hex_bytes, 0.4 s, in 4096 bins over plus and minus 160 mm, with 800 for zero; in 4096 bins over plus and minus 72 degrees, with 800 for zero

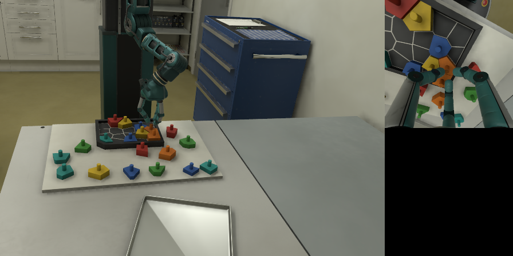R -91 604 1205, 0 100 0, 99 0 14, 20, tips 0 -18 153, 16 9 152, -16 9 152. Base. Camera 691, 5 46 89, 99 -10 0

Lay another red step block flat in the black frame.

85BA7D7BB7FC7FF51FDA5800800800800800800800800800800800800
